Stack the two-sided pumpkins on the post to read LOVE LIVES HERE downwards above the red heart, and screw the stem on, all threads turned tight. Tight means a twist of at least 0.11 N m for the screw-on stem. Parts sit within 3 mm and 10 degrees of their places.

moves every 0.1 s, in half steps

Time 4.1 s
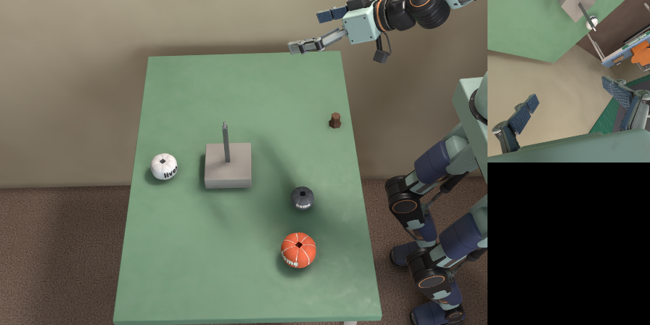C553 R527713500422551536450484415138e656631484

R500500500500500500468
R499510489
R500524473497502499500
R499546451489508497500
R499566433478516493500
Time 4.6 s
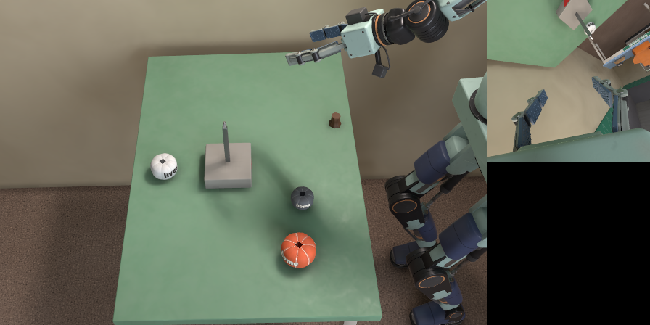C553 R527720492424554536446480418106e652631483

R496576423468524490500
R494576424460530487500
R496576428457534486500
R496574428457536486500
R498572427458536488500
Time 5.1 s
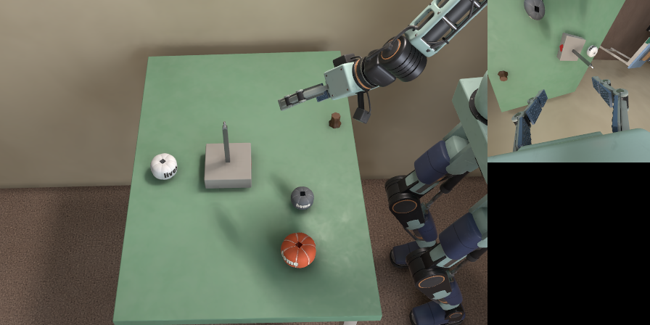C553 R526741472442575533422462450106e631632476

R499570428456534489500
R501568428454534490500
R501564428454534490500
R503560428453532493500
R504558430452530494500
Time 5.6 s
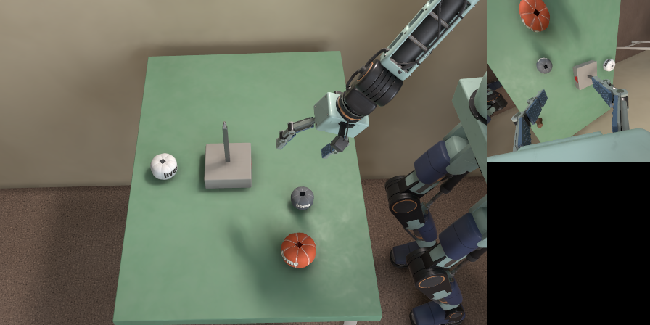C553 R526759452457589514410457496106e616636470

R508552433448528496500
R507548435449526497500
R508542437447524498500
R511540438447522498500
R511534447447522498500
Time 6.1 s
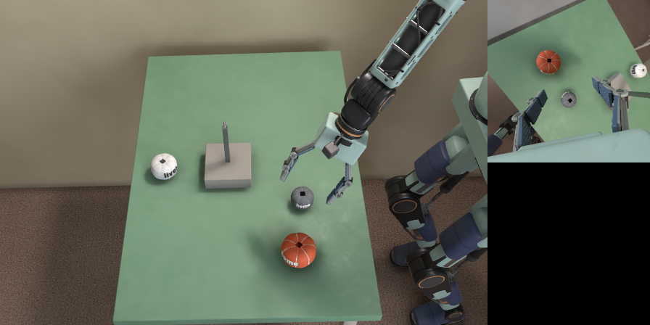C553 R528771435459589481413468537106e607639472

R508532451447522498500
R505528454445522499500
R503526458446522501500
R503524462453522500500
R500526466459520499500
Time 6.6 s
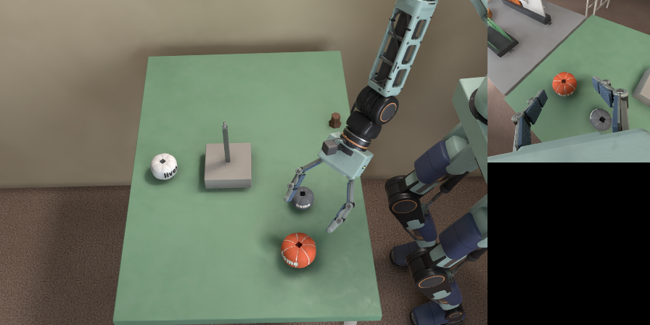C553 R529778423451573453425492566106e592648486

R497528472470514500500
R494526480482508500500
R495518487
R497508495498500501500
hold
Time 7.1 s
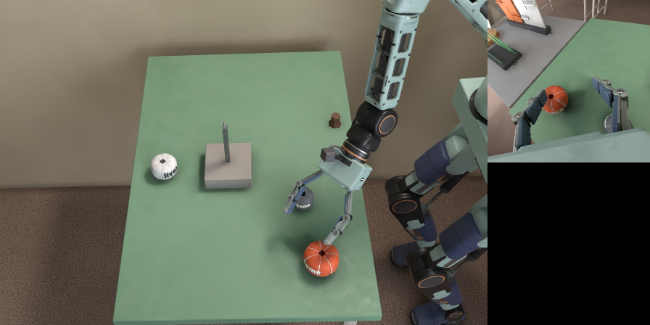C553 R527783419448567447429500570106e582656488

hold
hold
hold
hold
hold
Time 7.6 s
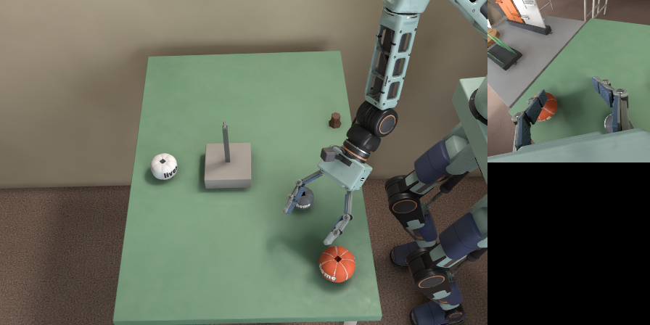C553 R527783420448567447429500570106e582656488

R515486503501494502500
R532474506503484501500
R554480495504468503500
R566494479503454505500
R561506470500454500500
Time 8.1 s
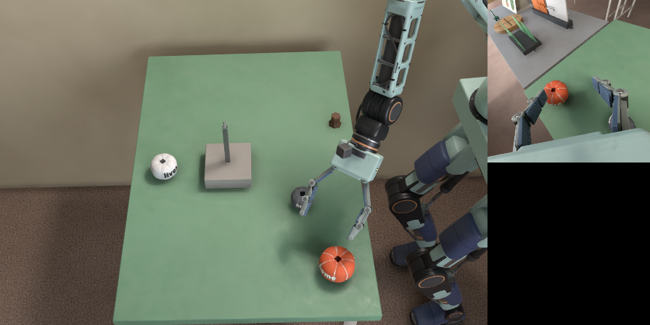C553 R540779417462567437413496549106e586654496

R550512471499462494500e479536559
R528516476499474494500e475538542
R512518480498486496500e475534526
Re484522513
hold
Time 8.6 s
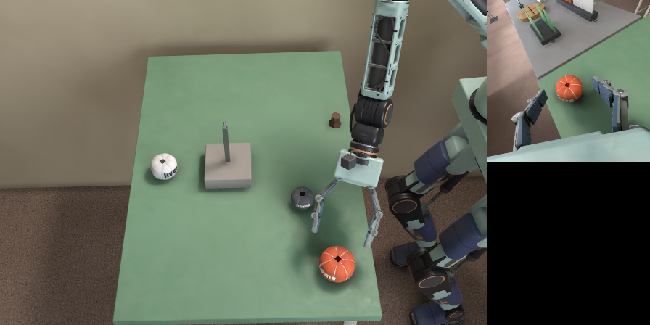C553 R545783412475568431406500534106e581661505

R500500500
hold
hold
hold
R501518493500498500500
R500536482
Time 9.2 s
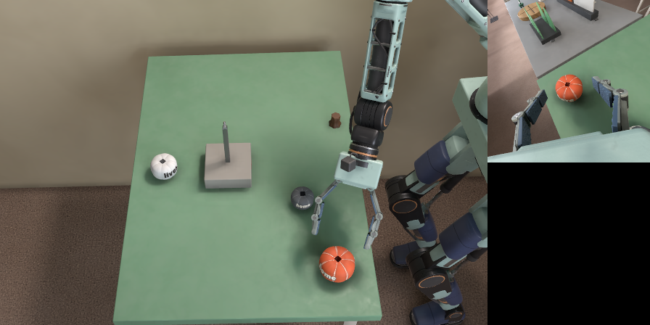C553 R545785411476568431406500533106e579663505

R498548474
R497554472
R495552473
R492544477
R495532482
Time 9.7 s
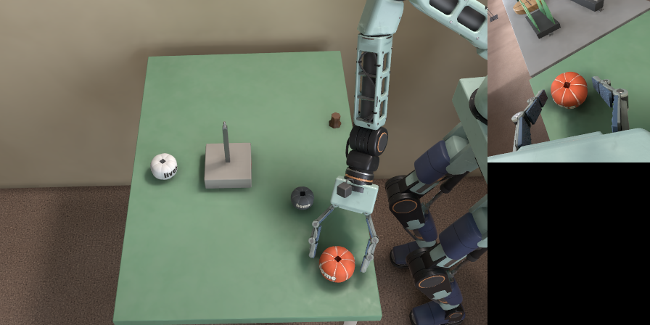C553 R544799404476568431406500533106e569672493

R495522487
R496512493
hold
hold
R502498499500500500460
R502500499
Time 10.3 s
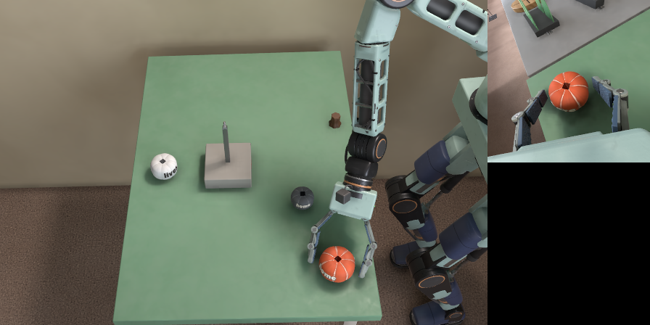C553 R543801403475568431406500533106e567675491

R500500500
hold
hold
hold
hold
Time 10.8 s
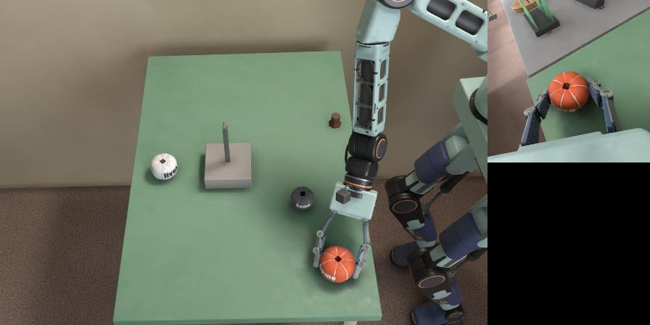C553 R544801403476568431406500533077e567675491

hold
R498478501
R494452505500502500500
R481426515500508500500
R466410527500516500500
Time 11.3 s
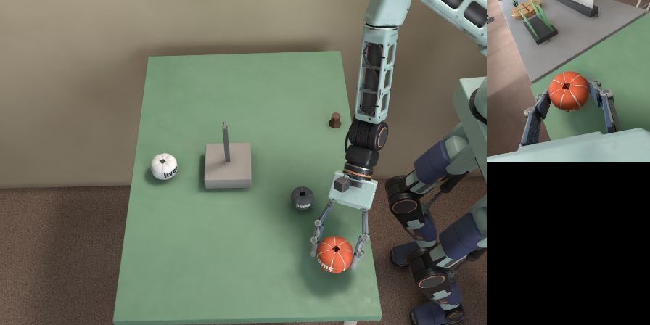C553 R540789405473568432407500538077e573667494

R448408538498526501500
R439420548499532503500
R430430557499534503500
R427438563498534501500
R425444568498532501500
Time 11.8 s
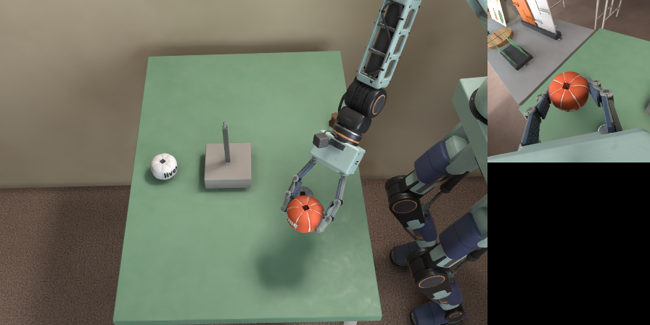C553 R523769420453567443423500564077e589651497

R427448572499530503500
R428450578501528502500
R433456583500526500500
R432458585499526498500
R435460588499526498500
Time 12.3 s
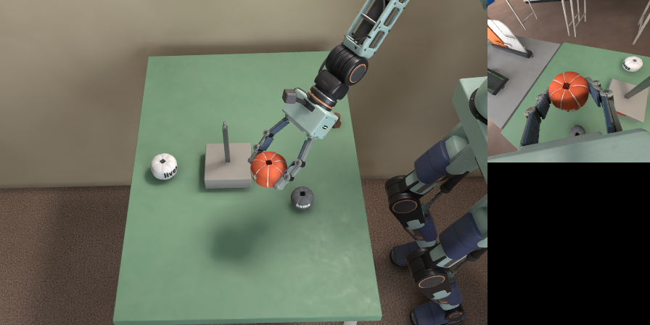C553 R504757442441568457441500581077e598647504

R436462590500524500500
R437466591501522502500
R439470591500516500500
R441474590500510500500
R444480583
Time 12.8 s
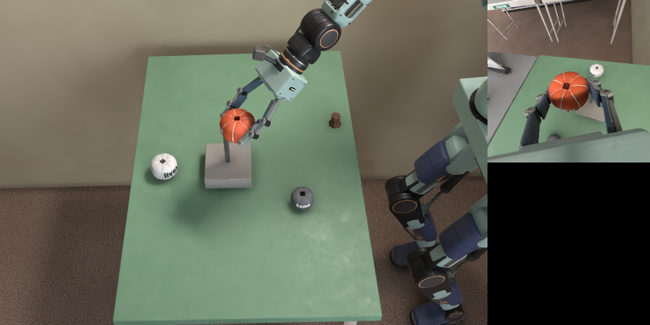C553 R487749467435569466454500589077e600650516

R453490565
R465496545
R478498527
R490498512
hold
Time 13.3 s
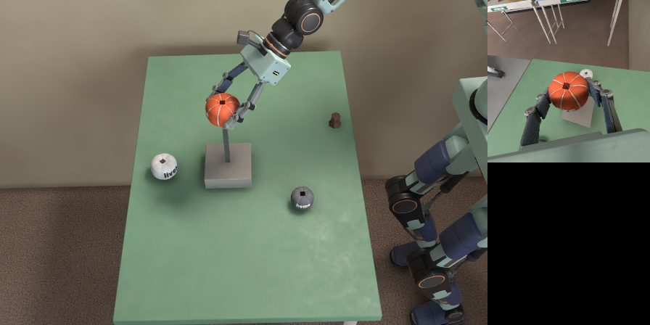C553 R480748476435568466454500589077e598659527

hold
hold
R500498500
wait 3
R501514502
R502530504
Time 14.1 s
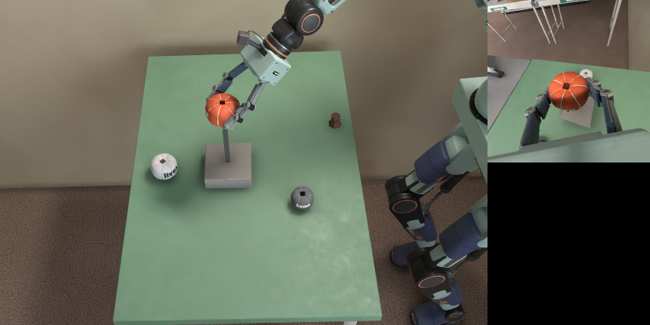C553 R480749476435568467454500589077e597659527

R502536504
R501532502
R500532500
R500538500
R500552500
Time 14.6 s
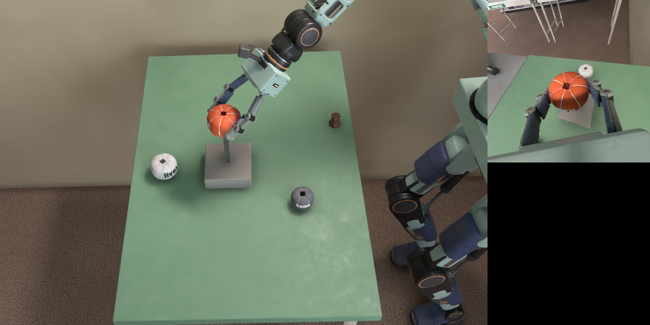C553 R480759476435568466454500589077e593662527

R500564500
R500570500
R500570500
R500570500500500500500
R501570502
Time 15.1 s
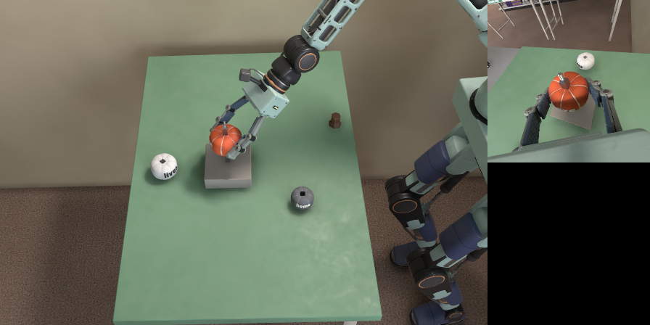C553 R480779476435568466454500589077e584669524

R501560502
R500550500
R500534500
R501518502
R500506500
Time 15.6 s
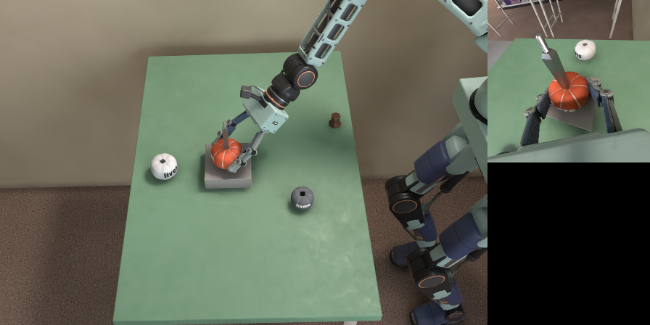C553 R480791476435568466454500589077e578676523

R500502500
hold
hold
R500500500500500500520
R500498500
hold
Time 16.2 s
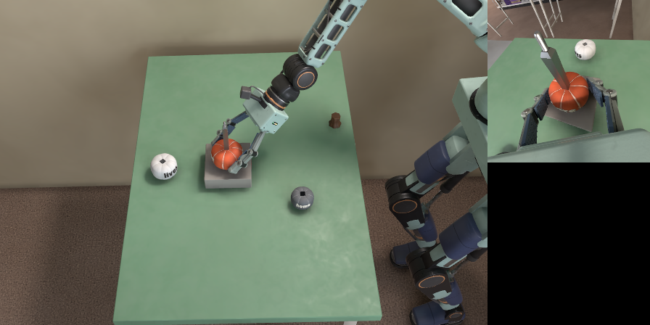C553 R480791476435568466454500589091e578676523

hold
hold
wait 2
R506480503498500501497
R509456504496504497500
R490430498493516490500
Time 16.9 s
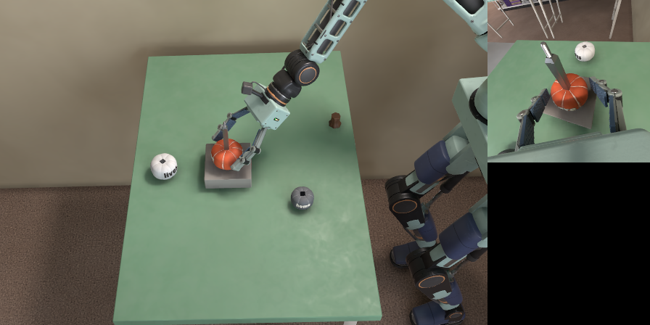C553 R481786477435568466455501589094e581673524

R462418488487528484500
R438424476489536479500
R425436469492540477500
R421450465499542480500
R423466468502542483500
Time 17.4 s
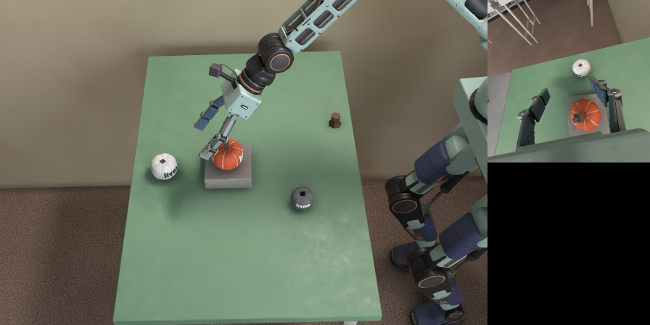C553 R467769472439576479484514598094e578663500

R430488473509542486500e461524365
R440508480513542491500
R458526488515540499500
R473536496517536507500
R483542502519532515500
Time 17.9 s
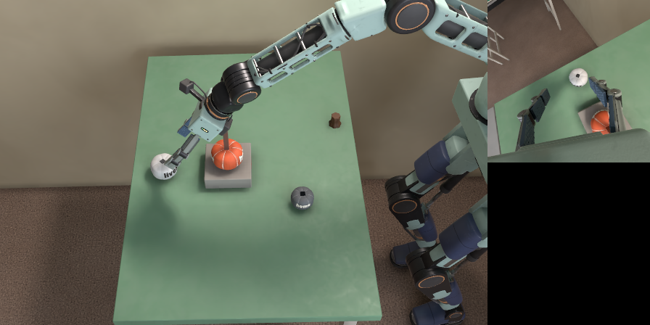C553 R452771467443581511525504597094e569673468

R488544504518528518500
R495544507516526521500
R494544510515524524500
R490546512512520523500
R486548512507514519500
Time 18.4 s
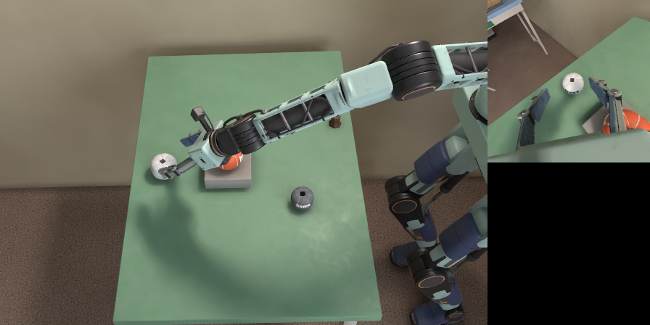C553 R449781468434567535547500588094e570690439

R487542514506508511500
R488530511
R492516506
hold
hold
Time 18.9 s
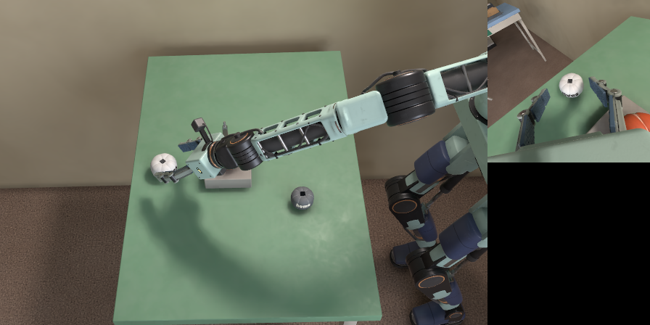C553 R446788470432563539550500587095e569700436

hold
hold
R489516510
R477534521
R471546526
R473542521
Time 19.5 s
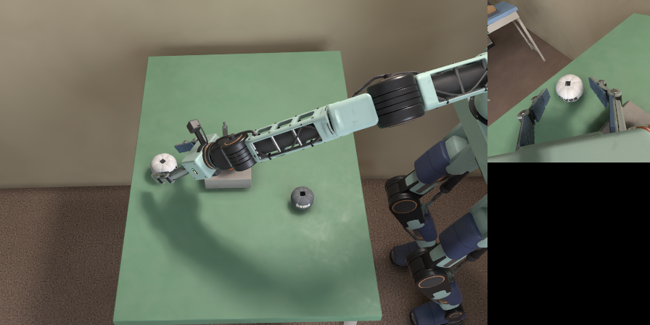C553 R442794474433563539550499587094e565706440

R478536514
R482528509
R489514506
hold
hold
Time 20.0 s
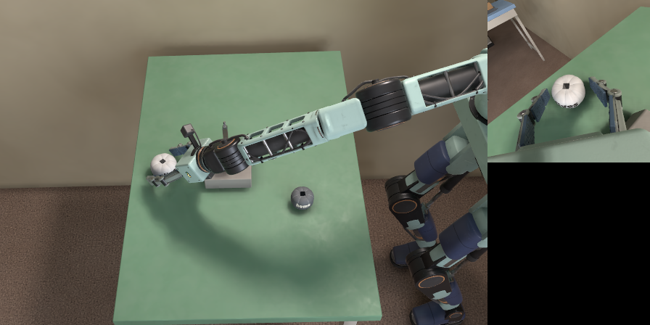C553 R438800476433563539550500587095e562713444

R500500500500500500460
hold
hold
hold
hold
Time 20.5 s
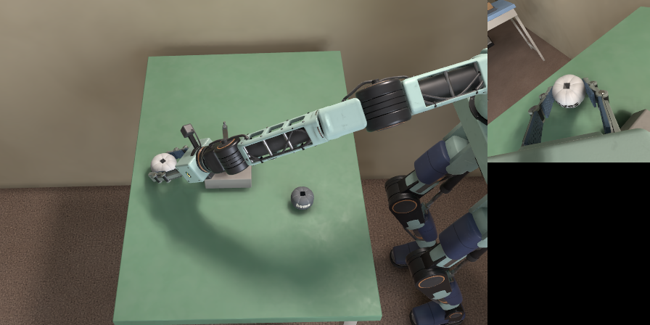C553 R438800476433563539550500587066e562713444

hold
hold
hold
R501474502
R503446501
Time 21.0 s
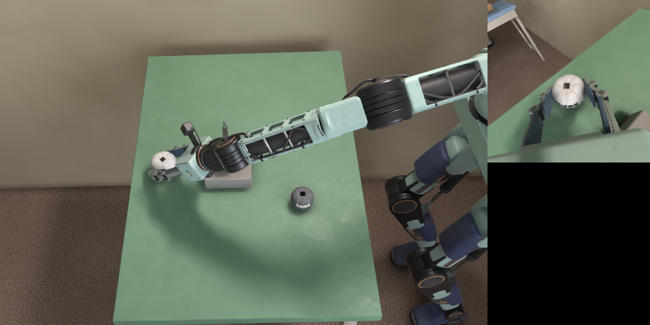C553 R438797476432562539550500587066e562712444

R509410495500498500500
R517392493500496500500
R526382489498486501500
R536384488498476501500
R551390489499466503500
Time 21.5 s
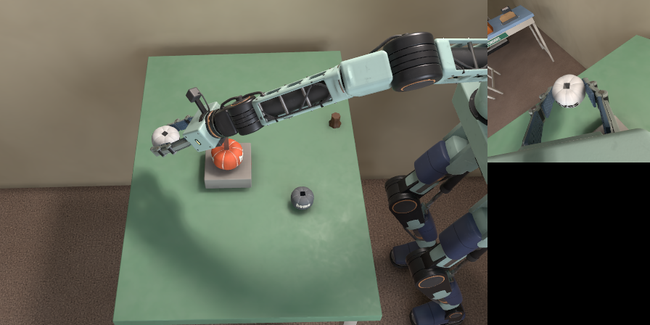C553 R445768474427562529537501593066e571684444

R564398489498458505500
R581414496498452505500
R590430505501448502500e567384594
R588450508503450496500e558406607
R580468510503456494500e548430606
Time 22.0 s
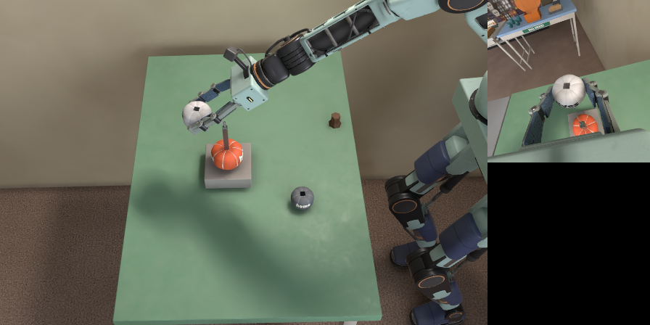C553 R467748475421561495494501600066e589653461

R566484510503462494500
R560492511503468496500
R549500508501480497500
R536502504499490498500
R519502501
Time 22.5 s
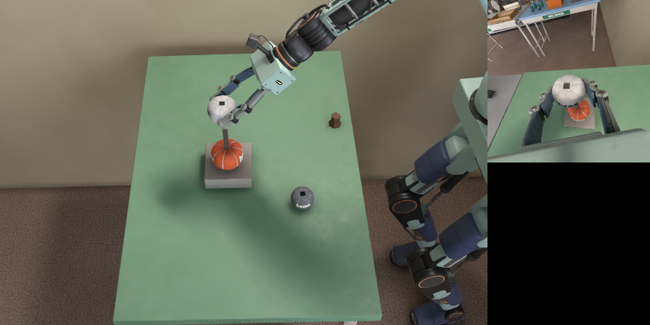C553 R480747476425563480474500597066e597644475

hold
R501500502
hold
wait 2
R498518501
R496536502
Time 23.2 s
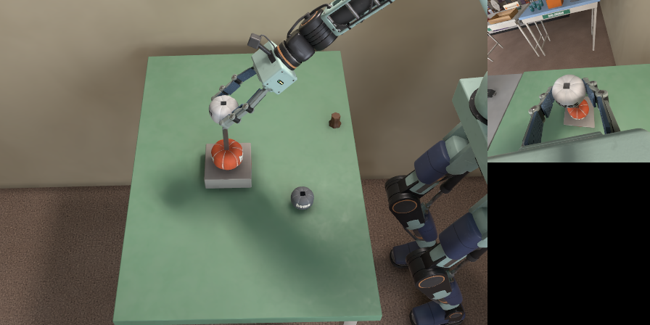C553 R481749477425563480474500597066e596645475

R496540502
R500538500
R502538499
R500542500
R501558502
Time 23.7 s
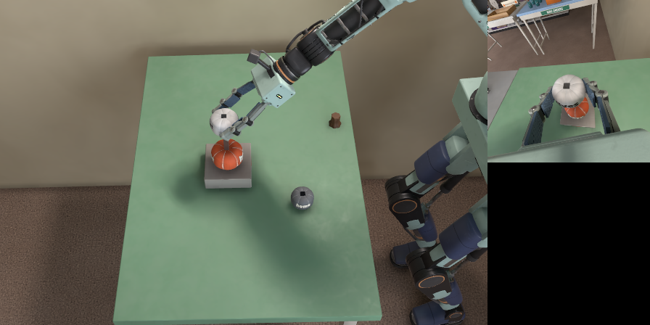C553 R480760477425563480474500597066e589650472

R501570502e457542473
R500570500e457544473
R500560500
R500540500
R502522499
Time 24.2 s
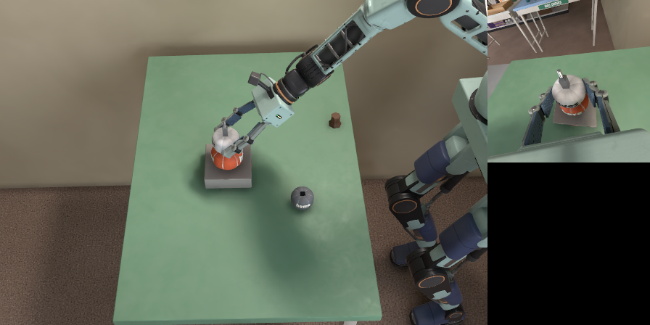C553 R480776477425563480474500597066e578661468

R502510499
hold
hold
R500504500500500500520
hold
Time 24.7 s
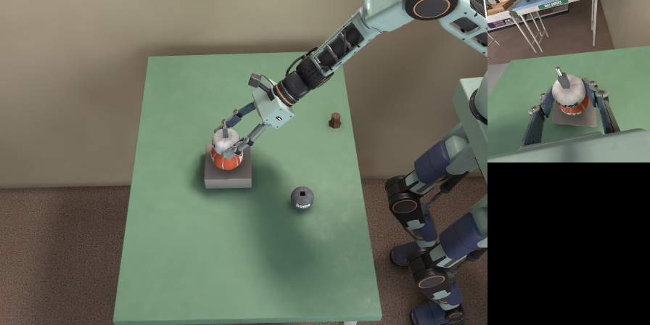C553 R480777477425562480474500597066e578661467

R500502500
hold
hold
hold
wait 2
R515486503500500500497
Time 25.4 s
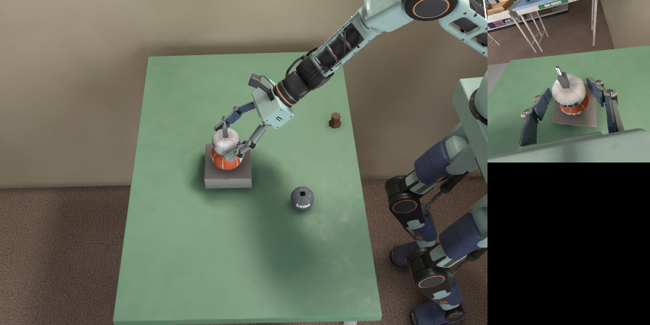C553 R480777477425562480474500597086e578661467

R534472505500498500500
R563468503502486499500
R586480500502474499500
R598502489500464500500
R602522476500456500500
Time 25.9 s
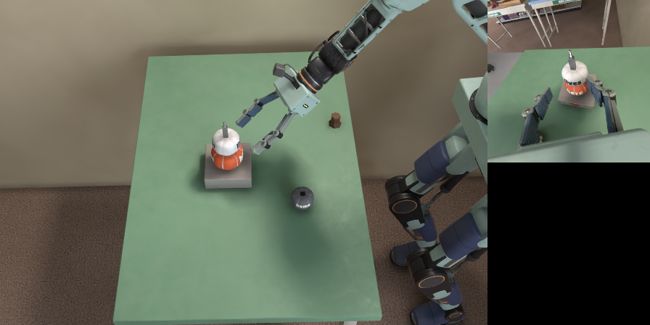C553 R498772477429563468459499591083e585653473

R603532464502454499500e493504517
R602530458503456496500e495504507
R600528450504456491500e499502503
R594528451504458491500e499502498
R575530449503464492500e490508494
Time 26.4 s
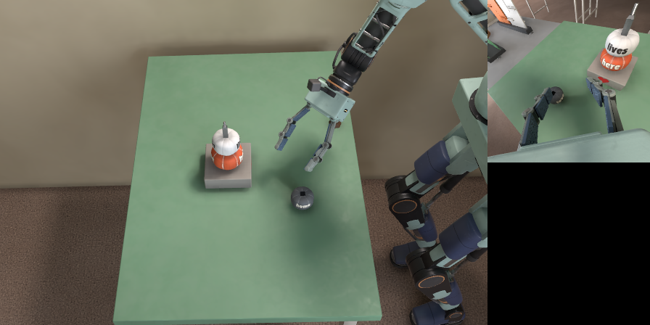C553 R525780465449566446426499568083e585653475

R555534453502472495500
R527532466501482497500
R508526480
R500514491
hold
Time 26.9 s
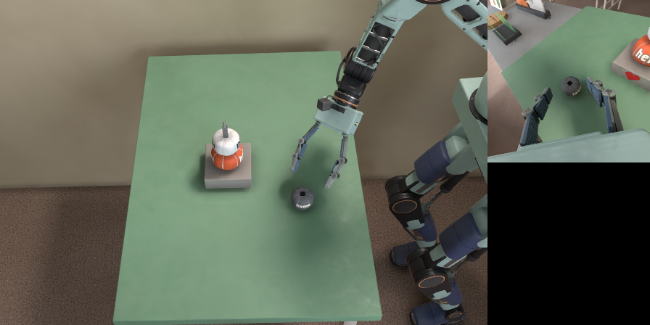C553 R532787458458568440418500557083e581657474

hold
hold
hold
R493520490
R483542480
R480554474
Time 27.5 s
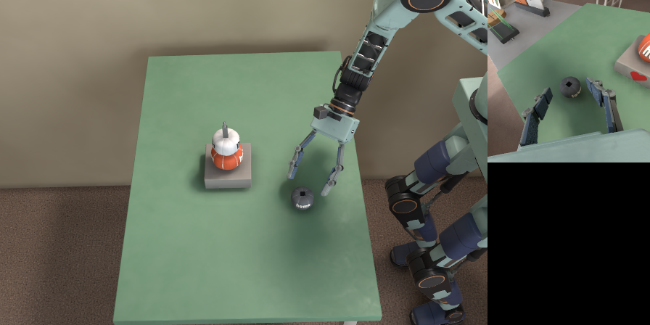C553 R530793455459568440418500557083e577661473

R483550475
R484540479
R487532484
R495518491
hold
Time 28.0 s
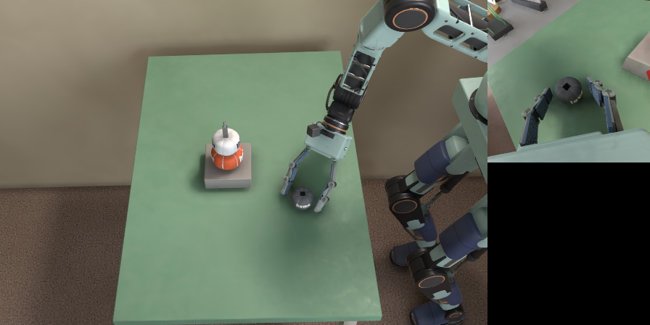C553 R527801450458568440418500557083e571670470

hold
hold
R500500500500500500461
hold
hold
